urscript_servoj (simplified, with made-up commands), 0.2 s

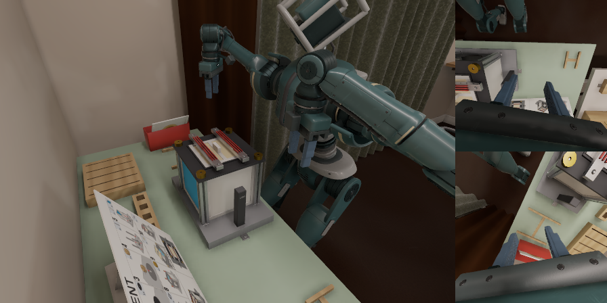R joints 146 66 -114 129 -56 99 110, 297 -258 284, 0 -1 -100, 76 65 0, 50. L joints 107 64 -70 128 -61 111 -120, 301 240 284, 1 -1 -100, 21 98 -1, 50. Torso joints 376. Base. Camera 697 615 626, -40 -74 -54, -88 47 0
right: servoj([2.5445, 1.1521, -1.9840, 2.2433, -0.9815, 1.7314, 1.9230])
right: rq_move(138)
left: servoj([1.8608, 1.1106, -1.2154, 2.2411, -1.0689, 1.9343, -2.0996])
left: rq_move(138)
set_torso([0.376])
set_base([0.000, 0.000, 0.0000])

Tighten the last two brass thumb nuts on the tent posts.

halt
